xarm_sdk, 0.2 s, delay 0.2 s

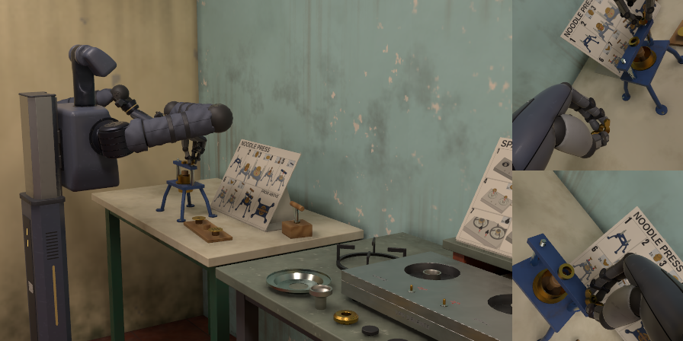R 458 10 977, 0 0 -100, 95 32 0, 8, tips 13 31 124, 24 55 126, 6 54 125, -10 43 56, -22 42 51. L 400 284 1014, 0 0 -100, -82 58 0, 7, tips 14 -33 124, 24 -55 126, 6 -55 125, -10 -43 56, -22 -42 51. Base. Camera -841 -2489 1482, 52 83 -19, 84 -54 -1
right.set_servo_cartesian([458.2, 10.4, 977.4, -179.9, -0.1, 108.6])
right.set_gripper_position(70)
right.move_thumb(13.4, 31.3, 124.5)
right.move_index(24.2, 54.7, 126.0)
right.move_middle(6.4, 53.7, 124.8)
right.move_ring(-9.9, 42.6, 55.9)
right.move_little(-21.8, 41.7, 50.8)
left.set_servo_cartesian([400.0, 283.6, 1013.5, -179.9, 0.2, -125.1])
left.set_gripper_position(61)
left.move_thumb(14.1, -33.0, 124.3)
left.move_index(23.9, -55.2, 126.1)
left.move_middle(6.2, -54.6, 125.1)
left.move_ring(-10.4, -42.6, 56.1)
left.move_little(-21.7, -41.7, 51.2)
base.move(0.0, 0.0, 0.0)

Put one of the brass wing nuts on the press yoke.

right.set_servo_cartesian([462.5, 12.7, 976.7, -179.7, -0.1, 108.6])
right.set_gripper_position(208)
right.move_thumb(14.0, 23.1, 124.5)
right.move_index(23.6, 68.0, 126.0)
right.move_middle(6.4, 66.3, 125.7)
right.move_ring(-9.9, 41.6, 57.9)
right.move_little(-21.4, 41.4, 51.3)
left.set_servo_cartesian([400.4, 283.5, 1013.6, -179.9, 0.2, -125.1])
left.set_gripper_position(0)
left.move_thumb(16.1, -45.8, 121.3)
left.move_index(22.0, -47.3, 123.3)
left.move_middle(6.0, -49.9, 122.7)
left.move_ring(-10.6, -42.9, 55.8)
left.move_little(-21.3, -41.7, 51.2)
